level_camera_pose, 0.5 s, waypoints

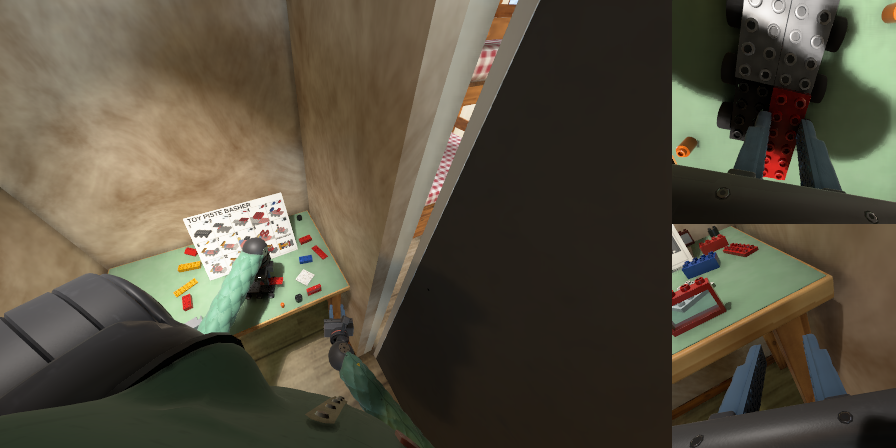R 3 920 413, -8 33 94, 100 5 6, 35. L -297 858 514, -1 100 0, -5 0 100, 25. Base. Head 25 45. Camera 913, 0 71 70, 100 0 0
R501730353492533594600505506035 L426715379499600500495500600025 B500500500 E500500

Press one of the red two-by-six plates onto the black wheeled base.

L426719378499600500495500600000 E499500
